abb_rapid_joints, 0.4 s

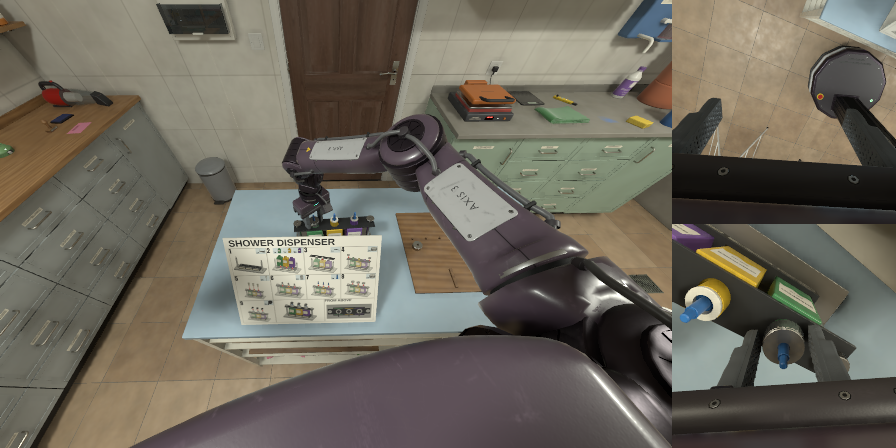R joints 92 4 -126 51 -61 23 -62, 610 -94 149, 0 0 -100, -40 92 0, 43. L joints 17 137 -17 112 -76 43 103, 326 484 456, 0 0 -100, 0 -100 0, 110. Torso joints 909. Base. Head -17 52. Camera 128 -20 753, 59 -19 -79, -30 -95 0
T_ROB_R: MoveAbsJ [91.6,4.0,-126.5,50.5,-61.1,23.2,-61.5], vmax, fine, tool0;
T_ROB_R: g_MoveTo 42.9;
T_ROB_L: MoveAbsJ [17.0,136.8,-17.2,112.0,-75.6,42.7,103.2], vmax, fine, tool0;
T_ROB_L: g_MoveTo 110.0;
Set_torso [908.9];
Set_base [0.0,0.0,0.0];
Set_head [-17.4,51.9];

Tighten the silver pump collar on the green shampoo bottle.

T_ROB_R: MoveAbsJ [92.0,3.9,-127.0,50.9,-60.7,23.7,-92.6], vmax, fine, tool0;
T_ROB_R: g_MoveTo 3.0;
T_ROB_L: MoveAbsJ [17.0,136.9,-17.1,111.9,-75.7,42.8,103.1], vmax, fine, tool0;
Set_base [0.0,-0.2,0.0];
Set_head [-17.3,51.9];
